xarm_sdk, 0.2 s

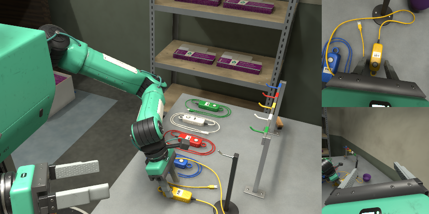R 533 -243 409, 78 62 -7, 58 -69 43, 110. L 559 100 39, 39 0 -92, -1 -100 0, 54. Camera 758 -552 805, -28 77 -57, 94 35 1
right.set_servo_cartesian([533.3, -243.1, 409.4, 99.4, -64.0, 119.7])
right.set_gripper_position(850)
left.set_servo_cartesian([559.1, 99.9, 39.5, -180.0, -22.7, -0.4])
left.set_gripper_position(418)

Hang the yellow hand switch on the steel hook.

right.set_servo_cartesian([533.1, -243.3, 409.5, 99.3, -64.0, 119.8])
left.set_servo_cartesian([566.5, 99.7, 23.5, -180.2, -22.8, -0.4])
